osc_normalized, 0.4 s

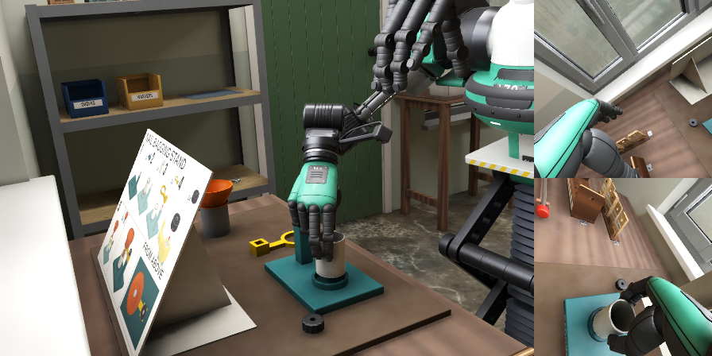R 482 -63 93, 0 -1 -100, 71 71 0, 41, tips 15 16 124, 24 73 125, 6 70 125, -10 43 56, -22 42 51. L 492 160 383, 0 0 -100, -100 0 0, 96, tips 15 12 123, 21 -106 124, 4 -106 125, -13 -107 122, -28 -104 102. Camera 899 564 445, -43 -85 -29, -88 47 -8

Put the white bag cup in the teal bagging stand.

[0.020, -0.010, -0.040, 0.050, 0.024, 0.001, 0.46, 0.000, 0.000, 0.000, 0.000, 0.000, 0.000, 0.000, 0.000, 0.000, 0.000, 0.000, 0.000, 0.000, 0.000, 0.000, 0.000, 0.000, 0.000, 0.000, 0.000, 0.000, -1.00, 0.000, 0.000, 0.000, 0.000, 0.000, 0.000, 0.000, 0.000, 0.000, 0.000, 0.000, 0.000, 0.000, 0.000, 0.000]
